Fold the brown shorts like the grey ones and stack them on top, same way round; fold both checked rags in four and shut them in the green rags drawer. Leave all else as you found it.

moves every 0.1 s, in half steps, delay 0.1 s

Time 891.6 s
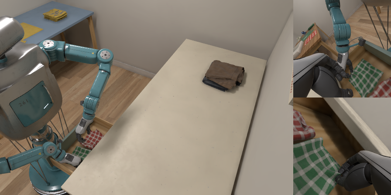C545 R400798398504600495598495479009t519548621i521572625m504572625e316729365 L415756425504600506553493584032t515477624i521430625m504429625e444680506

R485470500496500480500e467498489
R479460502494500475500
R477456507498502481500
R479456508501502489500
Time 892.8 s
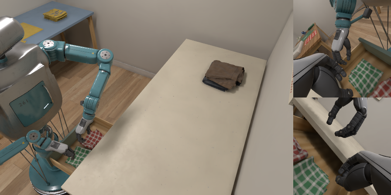C545 R391772405524597494593476473009t519548621i521572625m504572625e303729364 L415756425504600506553493584032t515477624i521430625m504429625e444680506

R493468519
R493478515500502500500
R497488507
hold
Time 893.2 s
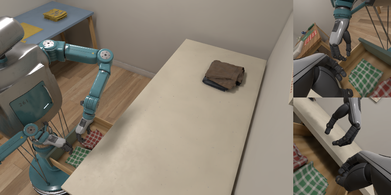C545 R389766409524597493593475472009t519548621i521572625m504572625e304730366 L415756425504600506553493584032t515477624i521430625m504429625e444680506

hold
hold
L498500514495494502500t500495500i500505500m500505500
L496498533489488504500
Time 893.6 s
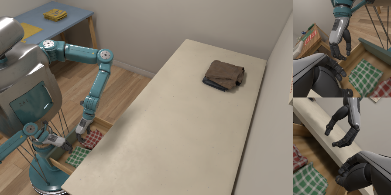C545 R389766409524597493593475472009t519548621i521572625m504572625e304730366 L414755425504600506553493585032t515477624i521430625m504430625e444680506

L493498554484482506500t500495500i500505500m500506500
L491498566481478509500t500496500i500505500m500506500
L490498570478476510500t500496500i500505500m500506500e462518619
L489498572478474510500t500496500i500506500m500506500e448522621
